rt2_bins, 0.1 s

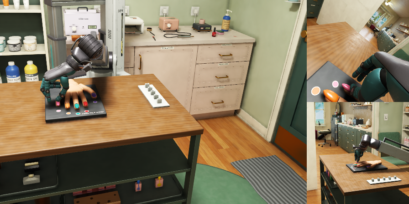R 590 -506 53, -3 -15 -99, -34 -93 15, 14, tips 16 35 120, 24 64 123, 7 64 123, -9 31 78, -18 33 70. Camera 1547 -851 524, -68 59 -44, 63 78 6

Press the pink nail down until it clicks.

0 128 129 137 132 127 128 146 128 123 128 128 131 128 128 131 128 128 128 128 128 128 128
